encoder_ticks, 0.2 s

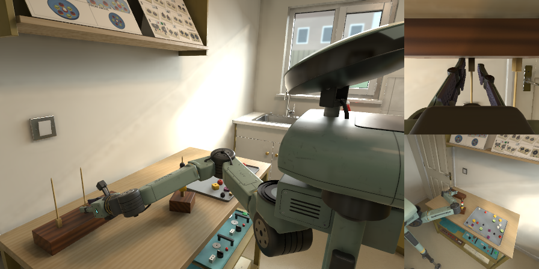R joints 45 97 -97 116 -156 68 91, 884 99 77, 93 1 -37, -1 100 0, 26. Torso joints 616. Base. Camera 128 550 574, 50 -82 -27, -85 -52 1
2557,3153,947,3367,268,2821,3089,26,616,0,0,2048

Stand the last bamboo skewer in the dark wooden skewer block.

2557,3153,947,3367,269,2822,3089,30,616,0,0,2048
